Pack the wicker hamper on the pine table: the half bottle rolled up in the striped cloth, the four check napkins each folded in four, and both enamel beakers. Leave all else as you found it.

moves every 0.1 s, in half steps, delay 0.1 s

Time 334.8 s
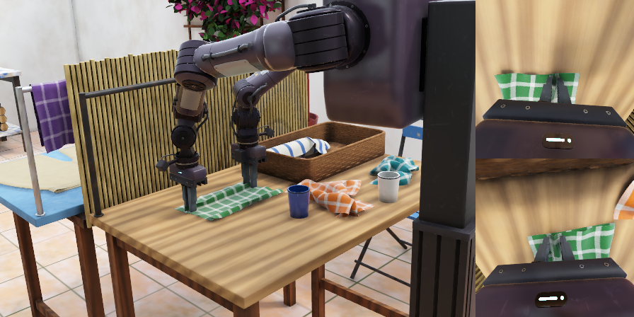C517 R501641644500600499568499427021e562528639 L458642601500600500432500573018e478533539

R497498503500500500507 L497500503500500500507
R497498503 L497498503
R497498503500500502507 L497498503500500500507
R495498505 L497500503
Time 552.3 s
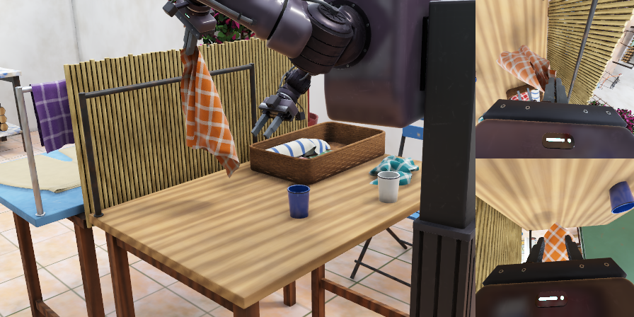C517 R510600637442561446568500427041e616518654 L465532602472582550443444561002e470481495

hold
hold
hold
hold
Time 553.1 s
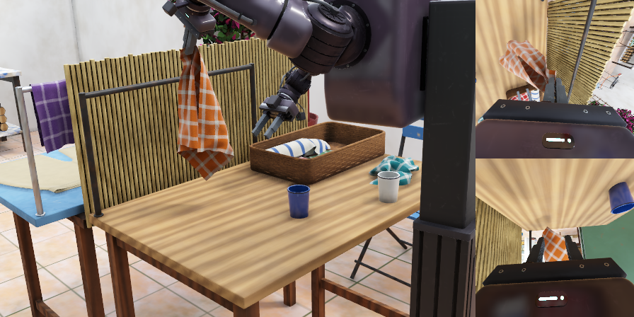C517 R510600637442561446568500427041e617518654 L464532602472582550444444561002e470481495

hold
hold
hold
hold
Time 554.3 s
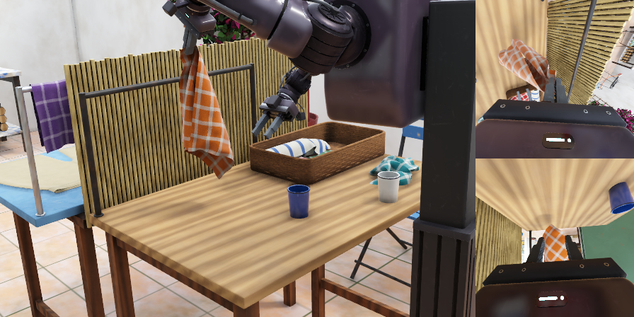C517 R510600637442561446568500427041e617518654 L464532602472582550444444561002e470481495

hold
hold
hold
hold
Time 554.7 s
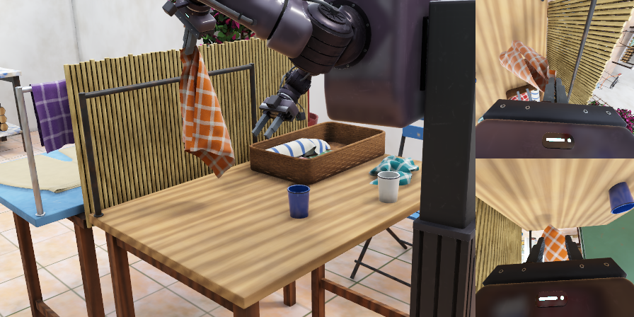C517 R510600637442561446568500427041e617518654 L464532602472582550444444561002e470481495

hold
hold
hold
hold
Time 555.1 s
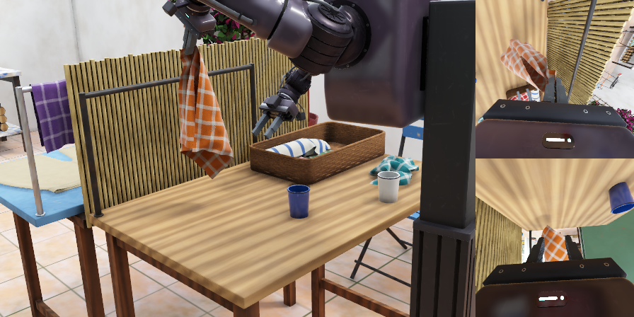C517 R510600637442561446568500427041e617518654 L464532602472582550444444561002e470481495

hold
hold
hold
hold
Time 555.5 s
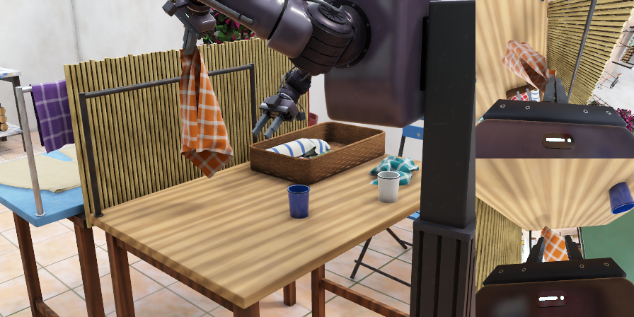C517 R510600637442561446568500427041e617518654 L464532602472582550444444561002e470481495

hold
hold
hold
hold
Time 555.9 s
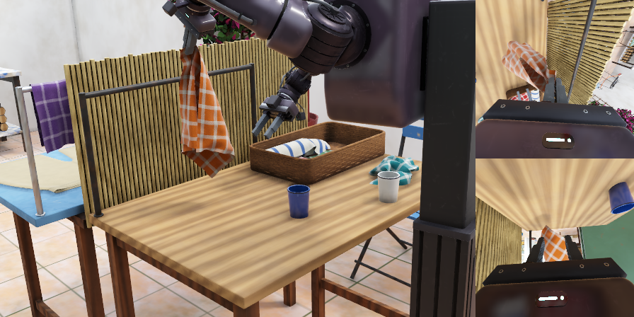C517 R510600637442561446568500427041e617518654 L464532602472582550444444561002e470481495

hold
hold
hold
hold
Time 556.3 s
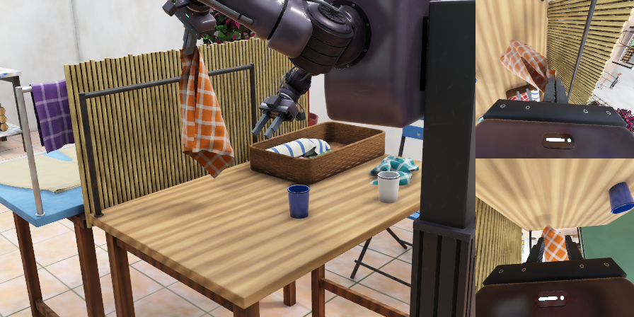C517 R510600637442561446568500427041e617518654 L464532602472582550444444561002e470481495

hold
hold
hold
hold
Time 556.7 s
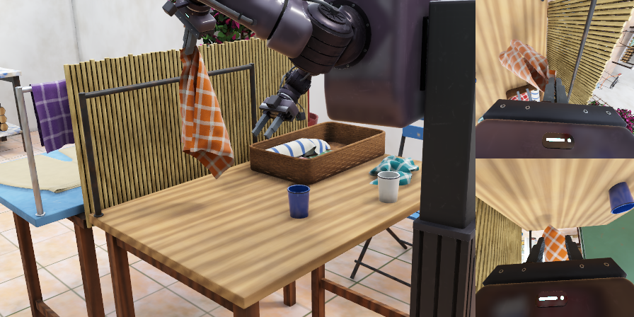C517 R510600637442561446568500427041e617518654 L464532602472582550444444561002e470481495

hold
hold
hold
hold
hold
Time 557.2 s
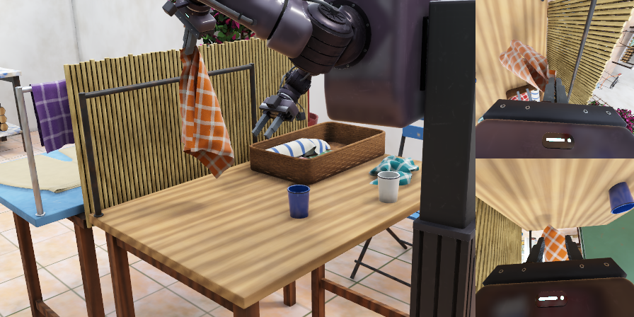C517 R510600637442561446568500427041e617518654 L464532602472582550444444561002e470481495

hold
hold
hold
L501498498500502500500
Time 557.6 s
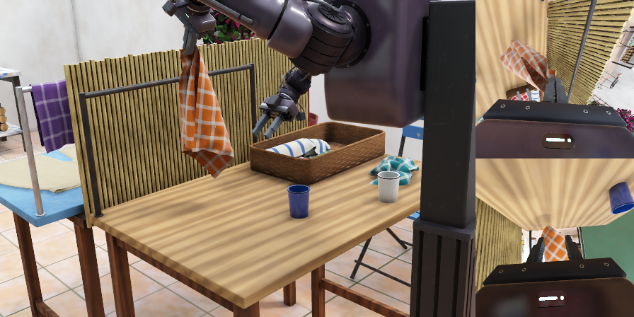C517 R510600637442561446568500427041e617518654 L464532602472582550444444561002e470481495

L501498498500506502500
L501498496499512504500
L501500496496520507500
L501500498494528510500e500500494
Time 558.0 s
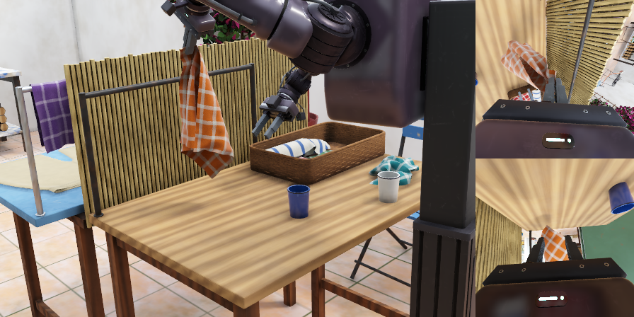C517 R510600637442561446568500427041e617518654 L465532602473582551448443564002e469482494

L501500498495532512500
L501500496495532514500
L501500496495532512500
L501500498495532512500
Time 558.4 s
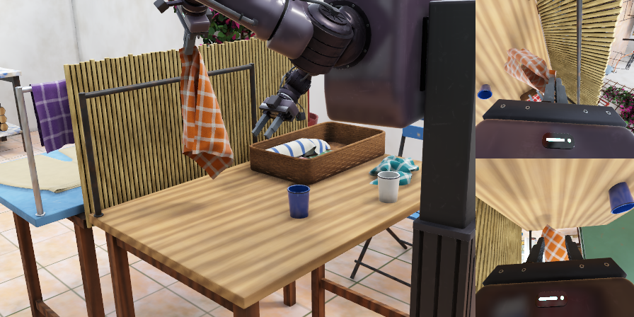C517 R510600637442561446568500427041e617518654 L465532602478582553469443576002e469482492

L501500496495532512500
L501500496495532512500
L501500498495530512500e502496500
L501500496495530512500
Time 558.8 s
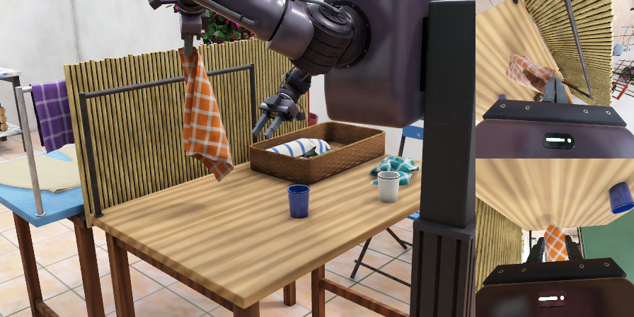C517 R510600637442561446568500427041e617518654 L465533602484582554494444583002e469482491

L501500496497532513500
L501500496497532513500
L501500498497532513500
L501500498499532513500
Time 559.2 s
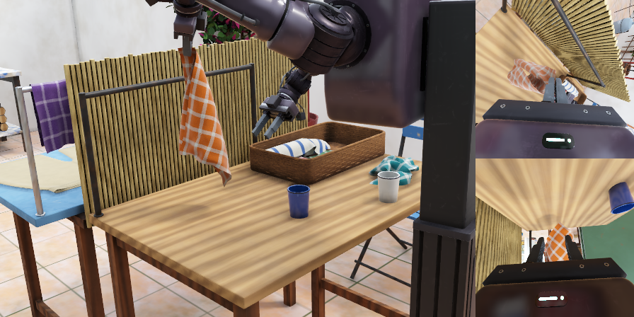C517 R510600637442561446568500427041e617518654 L465533602489583555520448583002e469482489

L501500498501530512500
L501500498501530512500
L501500496500532515500
L499500496500532515500e504494499
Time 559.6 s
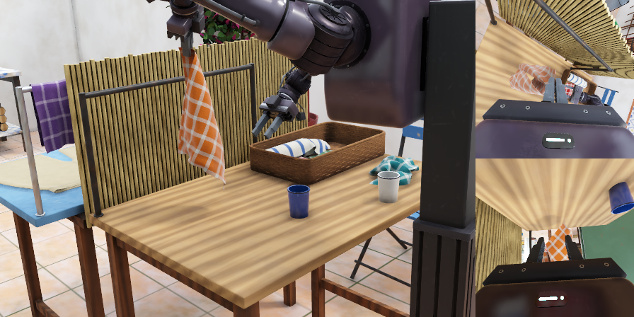C517 R510600637442561446568500427041e617518654 L465533602494582557544451575002e469483488

L501500498500532515500
L501500498500532515500
L501500498501532512500
L501500496501530512500
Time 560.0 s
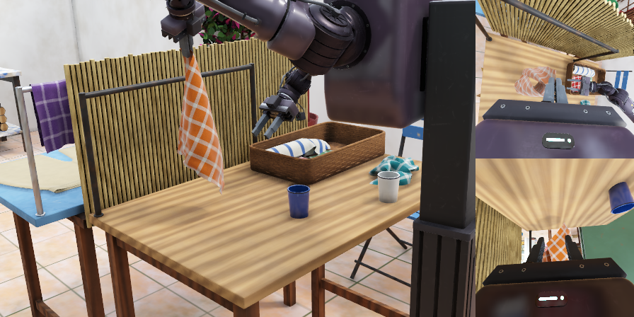C517 R510600637442561446568500427041e617518654 L465534602499582557567458561002e469482487

L501500496502530514500
L501500498502532514500
L501500498503532514500
L501500498505530513500
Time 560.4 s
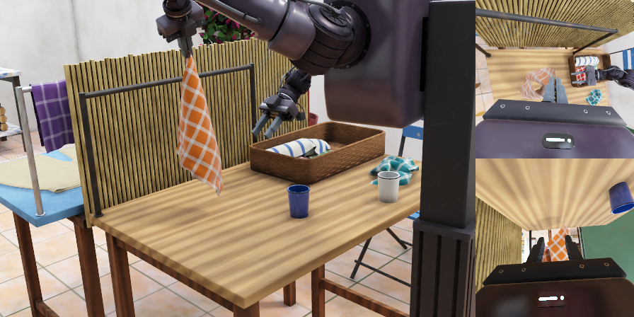C517 R510600637442561446568500427041e617518654 L465534602505582557584466543002e469482486

L501502496505530513500
L499502496503532514500
L501500498503532514500
L501500498505532513500
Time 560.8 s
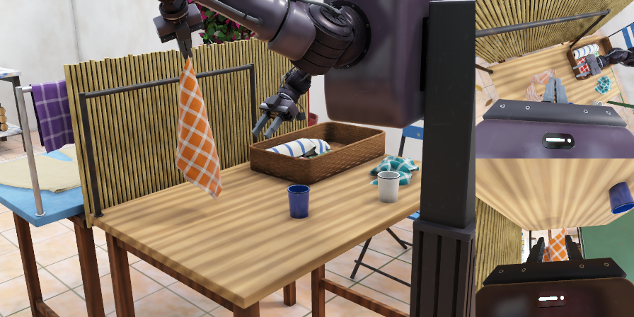C517 R510600637442561446568500427041e617518654 L464535602510581558594474520002e469483485

L501502498505532513500
L501502496505530513500e504492507
L501500496505530513500
L503500497505532513500
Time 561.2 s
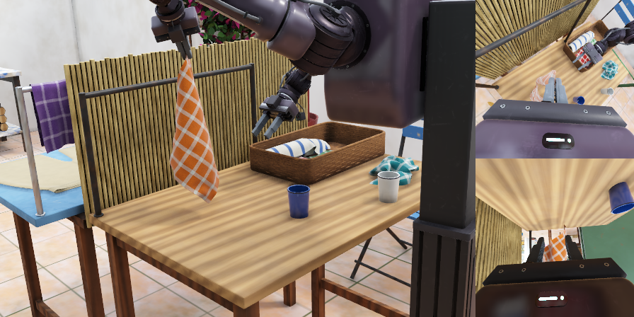C517 R510600637442561446568500427041e617518654 L464535602516580558599484495002e470482485

L501502498505530513500
L500500498510530514500
L501500498512530513500
L501502496510530514500
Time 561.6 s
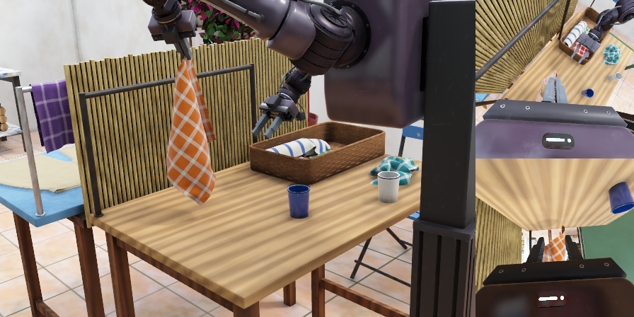C517 R510600637442561446568500427041e617518654 L464536602522579558596495471002e470482486

L501500496510530514500
L501500498511530512500
L501502498511530512500
L501502498510528514500
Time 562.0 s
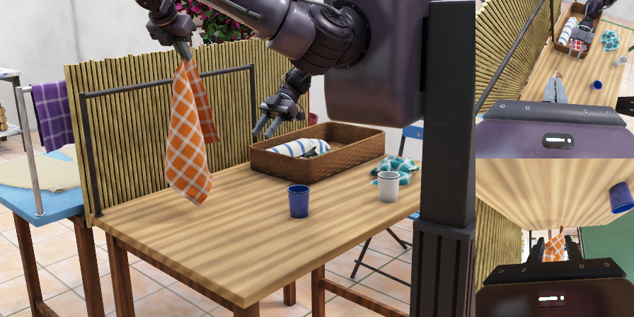C517 R510600637442561446568500427041e617518654 L465536602527576558586507450002e470482485

L503500497510528514500
L501500498509528512500
L501500498509522510500
L501502496506514507500
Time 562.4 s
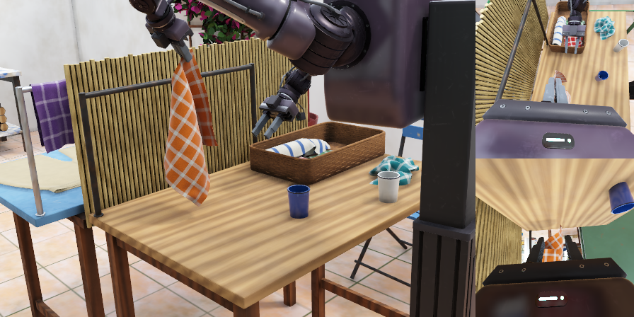C517 R510600637442561446568500427041e617518654 L465537602533575557572520433002e470482486

L501500496503508503500
hold
hold
hold
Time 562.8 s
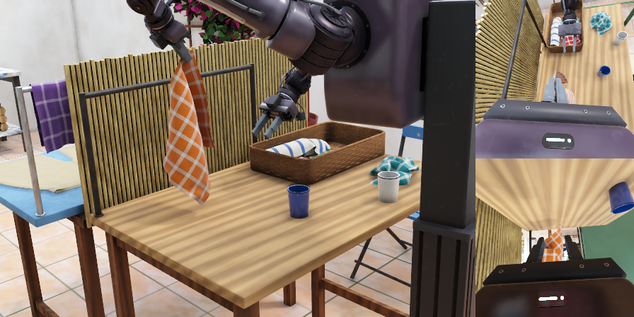C517 R510600637442561446568500427041e617518654 L464537602534575557566524429002e470482486

hold
hold
hold
hold
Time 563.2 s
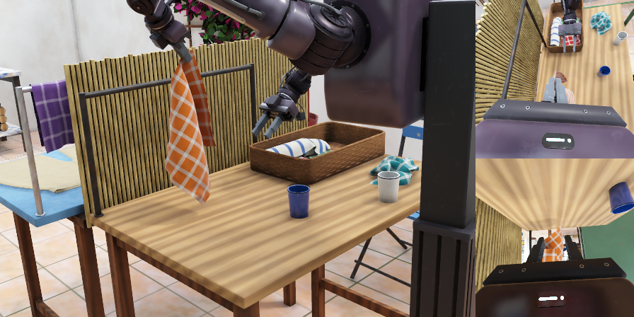C517 R510600637442561446568500427041e617518654 L464537602534575557566524429002e470482486

hold
hold
hold
hold
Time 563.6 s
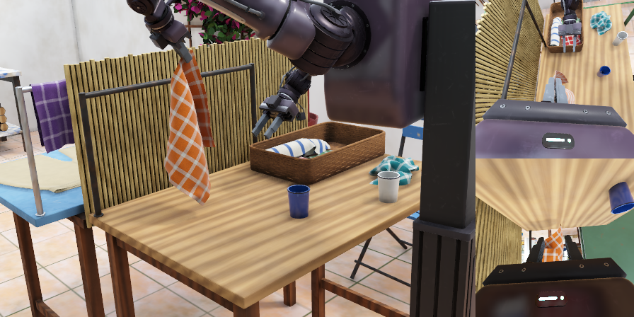C517 R510600637442561446568500427041e617518654 L464537602534575557566524429002e470482486

hold
hold
hold
hold
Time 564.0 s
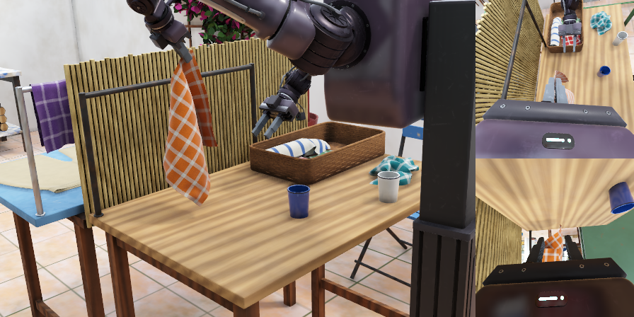C517 R510600637442561446568500427041e617518654 L464537602534575557566524429002e470482486

hold
hold
R499498496
R498496490500506502500
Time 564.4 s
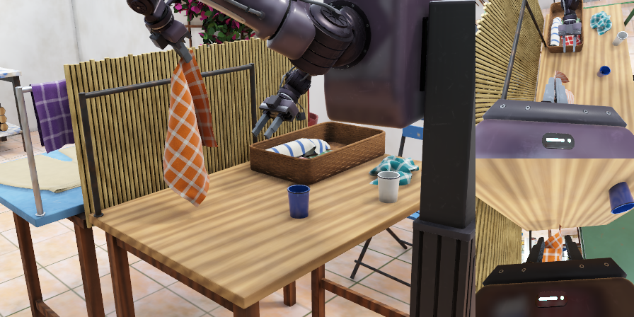C517 R510600637442561446568500427041e617518654 L464537602534575557566524429002e470482486

R494494483500512502500
R490490476499522504500
R485488467498530507497
R485486465498532507500
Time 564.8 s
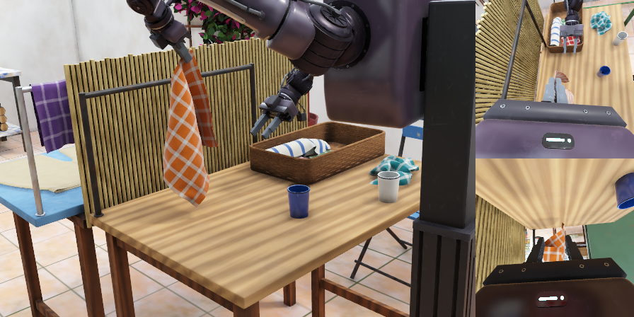C517 R508599634436560452561501421041e620519653 L464537602534575557566524429002e470482486

R483486465498532507500
R482484463498532507500
R484486463498532507500
R485486465498534509500
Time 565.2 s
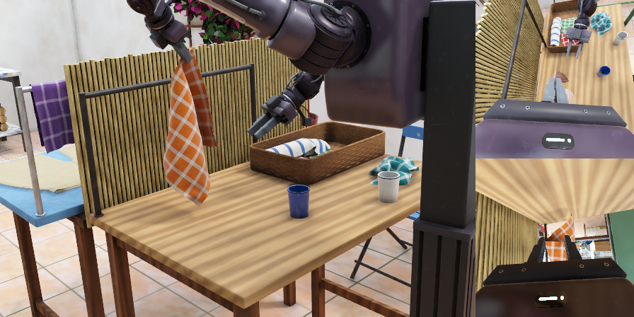C517 R504596626423555468539502408038e625522652 L465537602534575557566524429002e470482486

R483484465498534509500
R485484465500532506500e474512505
R485486465500532506500e467514507
R485486467498532507500e460518506
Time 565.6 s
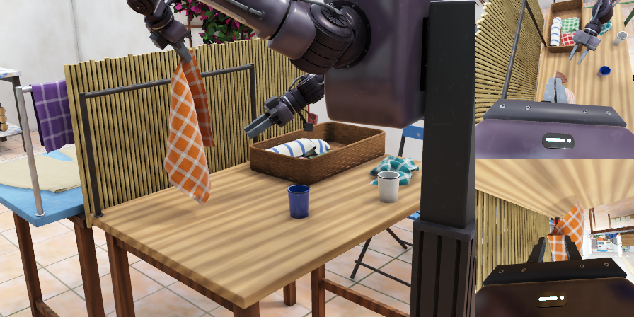C517 R500593619415551489514502401038e624525652 L465537602534575557566524429002e470482487

R485486467498532509500e450526505
R484490469500534508500e439532503
R481492474500534506500e425538499
R474494478502534508500e414542493
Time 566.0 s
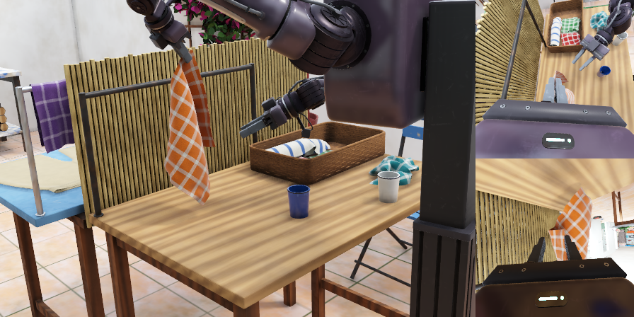C517 R496590612412546510489501401038e613530653 L464537602534575557566524429002e470482487

R472498480504534507500e399544485
R473500482503534505500e382534475
R473498482503532505500
R473502484503528505500
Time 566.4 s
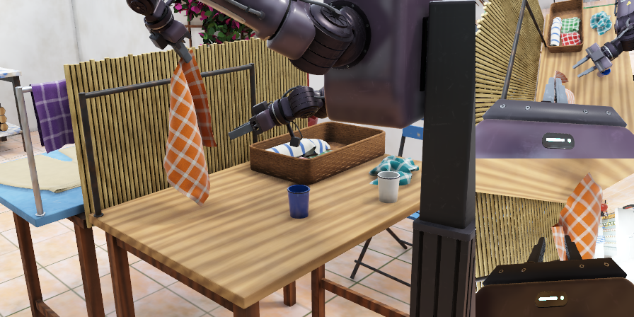C517 R490590608415542533463500407038e591539650 L464537602534575557566524429002e470482487

R471504491503526505500
R466506505503516505500
R465510515501506504500
R469514524
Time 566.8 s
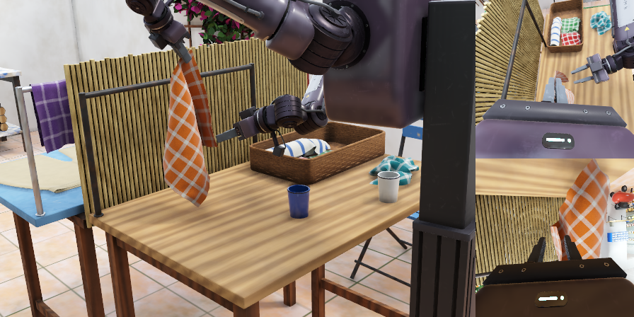C517 R482591606421538548448500415038e569538641 L464537601534575557566524429002e470482486

R472514526
R476512521
R483510513
R491504504
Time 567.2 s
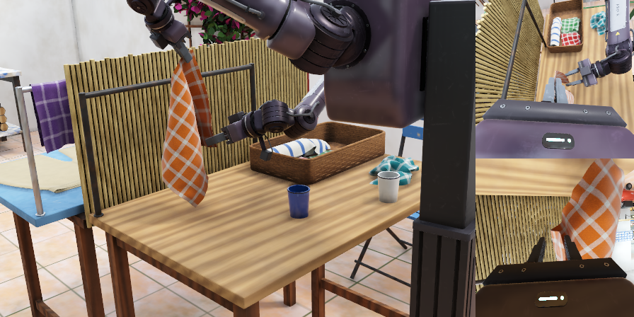C517 R475595611422538549447500415038e576548641 L465537602534575557566524429002e470482486

hold
hold
hold
hold
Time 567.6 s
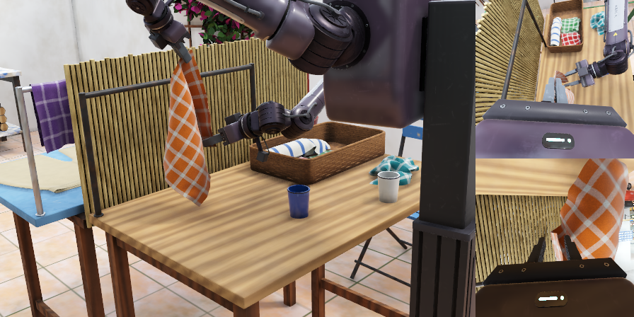C517 R474595612421538549447500415038e577550641 L464537602534575557566524429002e470482486

hold
R504498501
R506500500 L504498499
hold
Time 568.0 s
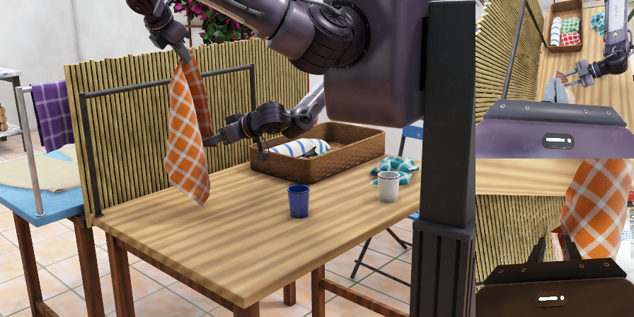C517 R474595612421538549447500415038e577550641 L464537602534575557566524429002e470482486

R504498499
hold
hold
hold
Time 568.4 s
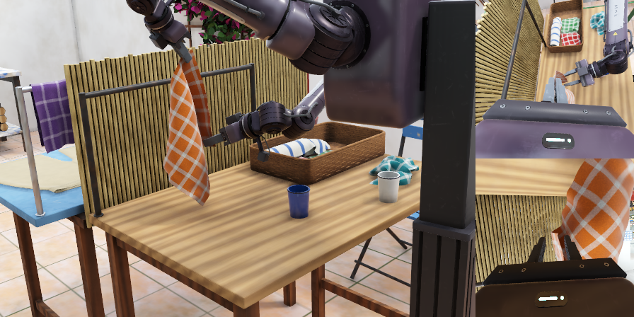C517 R474595612421538549447500415038e577550641 L464537602534575557566524429002e470482486

hold
hold
hold
hold
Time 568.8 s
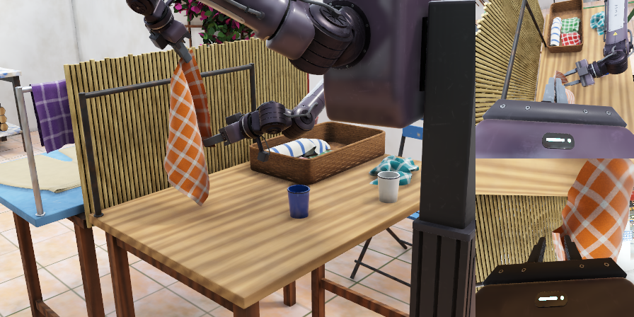C517 R474595612421538549447500415038e577550641 L464537602534575557566524429002e470482486

hold
hold
hold
hold
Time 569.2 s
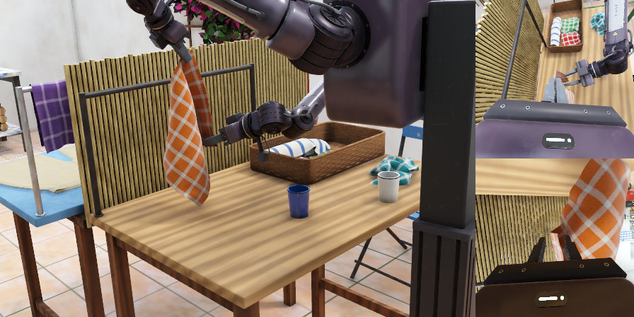C517 R474595612421538549447500415038e577550641 L464537602534575557566524429002e470482486

hold
hold
hold
hold
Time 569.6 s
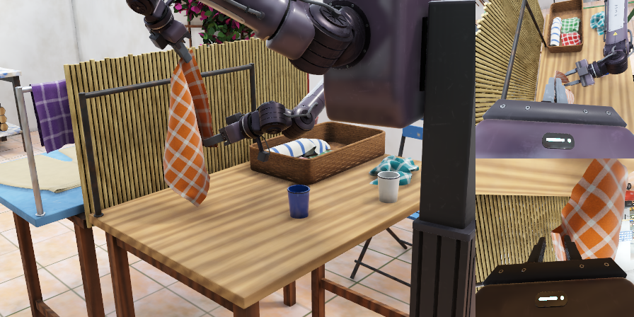C517 R474595612421538549447500415038e577550641 L464537602534575557566524429002e470482486

hold
R504498499500500500482
hold
hold
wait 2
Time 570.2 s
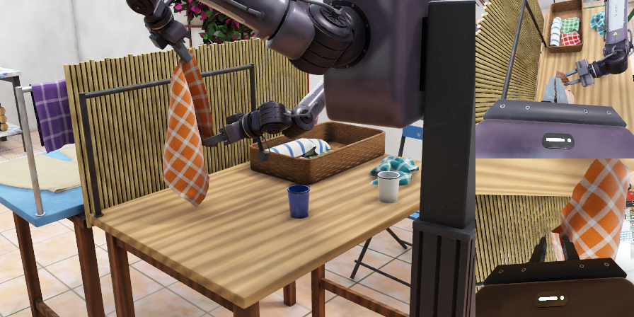C517 R474595612421538549447500415026e577550641 L464537602534575557566524429002e470482486

hold
R504498499500500500480
hold
hold
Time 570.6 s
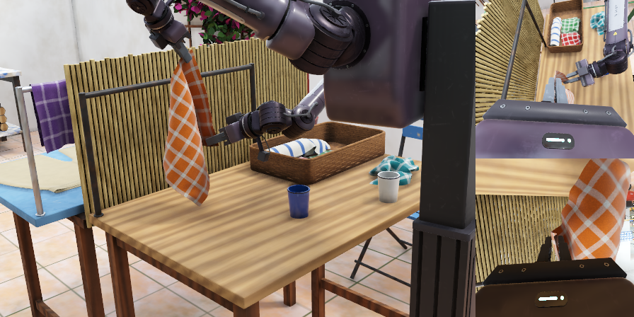C517 R474595612421538549447500415006e577550641 L464537602534575557566524429002e470482486

hold
hold
hold
hold
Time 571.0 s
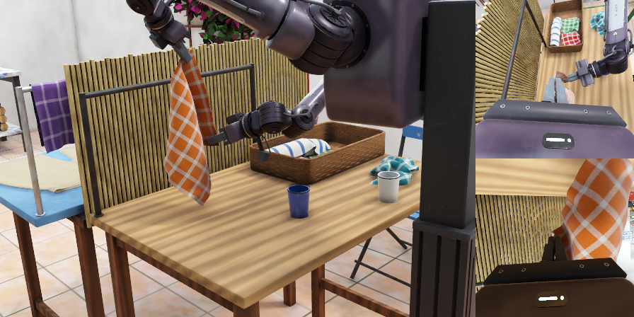C517 R474595612421538549447500415002e577550641 L464537602534575557566524429002e470482486

hold
hold
hold
R506496500500496498500 L502500500
R509492504499490494500 L500502500
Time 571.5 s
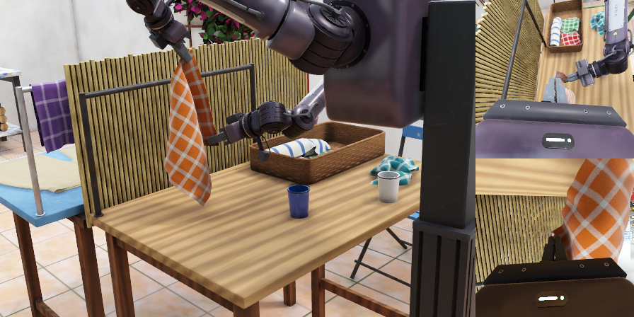C517 R474595612421538549447500415002e577550641 L464537602534575557566524429002e470482486

R517484510498482492500 L500504500501502498500
R524480512497476488500 L500506500503502497500
R524480514495474487500 L498508500
R524480514495472487500 L498508500501500498500
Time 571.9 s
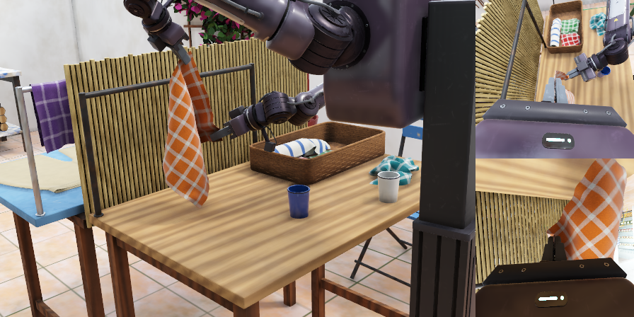C517 R477592614419544538458502409002e593553644 L463538602536573558566524429002e469483486

R526480514497472486500 L496508501503500497500
R526482514497472486500 L496508499503502497500
R524482512496472485500 L496508499503502497500
R524482514498474484500 L496508499
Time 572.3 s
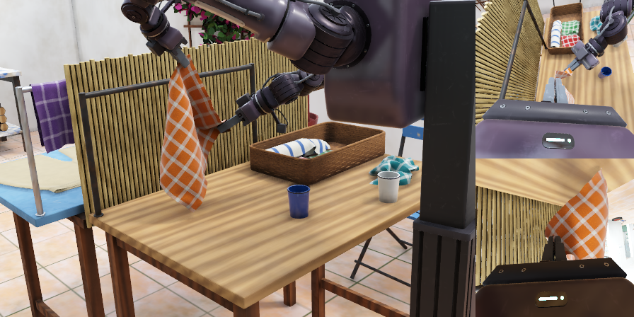C517 R482588617417553520478502402002e608552646 L462540602538572559566524429002e468485486

R522480515502476483500 L496508501501500498500
R519480516504476483500 L496508501501500498500
R515480519508476483500 L496510501501502498500
R514478521512478482500 L497512503503502497500
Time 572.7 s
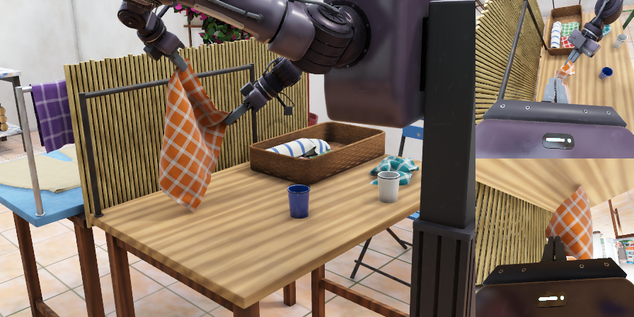C517 R487584621422563504497503400002e611545649 L461542603539570560566524429002e467487487

R511478520512480482500 L497512503
R509478520514480482500 L497512503502500500500
R511478520516480481500 L497512503501500498500
R512478522514480482500 L497512503
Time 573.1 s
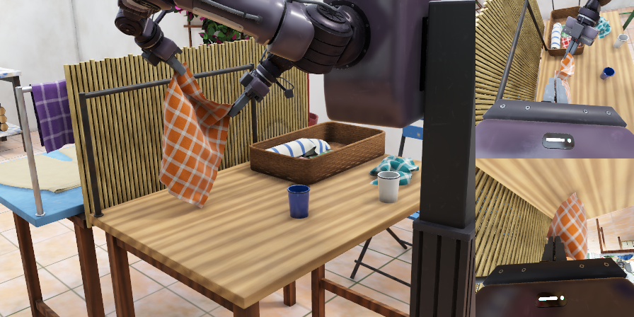C517 R489579626431573499515512402002e607539651 L460545604541568561566524429002e466489488

R512478522514480482500 L497512503501500498500
R511478520514478484500e470466506 L497512505
R512478522514480484500e470456506 L497512505501502498500
R510476522514480482500e470450506 L497514503501502498500
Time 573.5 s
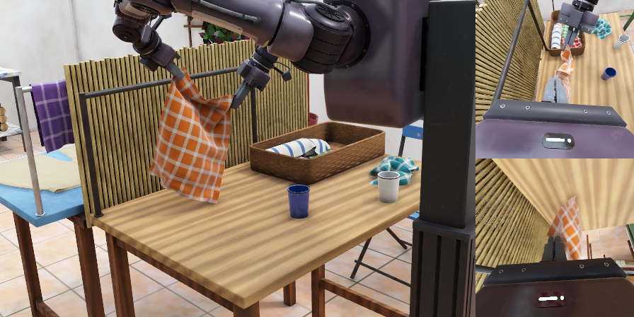C517 R491575631442581497532519407002e601533653 L458549605542567561566523429002e465491489

R508476523516480481500e463450501 L495514503501500498500
R508478523518484481500e460450498 L495514503501500498500
R505478521518486481500e457444494 L493512506e498506515
R502476522517488479500e452438490 L494514508501500498500
